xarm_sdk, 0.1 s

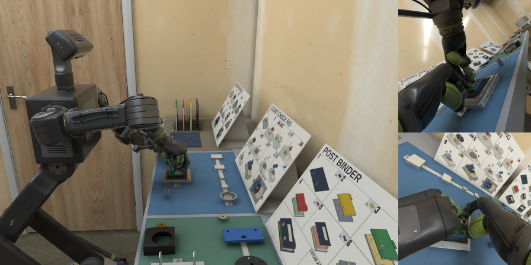R 432 -50 45, 6 -1 -100, 97 -24 7, 11, tips 12 34 123, 23 57 123, 8 63 124, -10 43 56, -22 41 51. L 428 -23 34, 44 -62 -65, -37 54 -76, 0, tips 21 -44 80, 17 -51 125, 6 -43 75, -10 -40 66, -22 -39 60. Base. Camera 446 -1166 565, 6 95 -32, 100 -6 1
right.set_servo_cartesian([431.8, -50.4, 44.7, 176.2, -0.1, 76.1])
right.set_gripper_position(98)
right.move_thumb(11.8, 34.1, 122.8)
right.move_index(23.1, 57.0, 123.3)
right.move_middle(7.7, 63.4, 124.4)
right.move_ring(-10.0, 43.0, 56.0)
right.move_little(-21.7, 41.4, 51.1)
left.set_servo_cartesian([427.5, -22.9, 33.8, -130.7, 0.4, -145.3])
left.set_gripper_position(0)
left.move_thumb(21.4, -44.4, 80.4)
left.move_index(16.7, -50.9, 125.3)
left.move_middle(6.5, -43.3, 74.5)
left.move_ring(-10.0, -40.0, 66.4)
left.move_little(-22.1, -38.5, 59.9)
base.move(0.0, 0.0, 0.0)

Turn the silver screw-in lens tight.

right.set_servo_cartesian([433.0, -53.2, 43.5, 176.0, 0.0, 69.1])
right.set_gripper_position(0)
right.move_thumb(22.6, 64.0, 108.9)
right.move_index(22.1, 51.0, 121.2)
right.move_middle(5.6, 44.8, 116.0)
right.move_ring(-10.0, 42.6, 55.9)
right.move_little(-21.1, 40.7, 51.4)
left.set_servo_cartesian([428.1, -23.2, 27.1, -131.4, 0.3, -145.2])
left.move_thumb(21.4, -44.5, 80.5)
left.move_index(16.7, -48.8, 124.3)
left.move_middle(6.5, -44.1, 74.5)
left.move_ring(-10.0, -40.0, 66.3)
left.move_little(-21.7, -38.6, 60.1)
base.move(0.0, -0.1, 0.0)
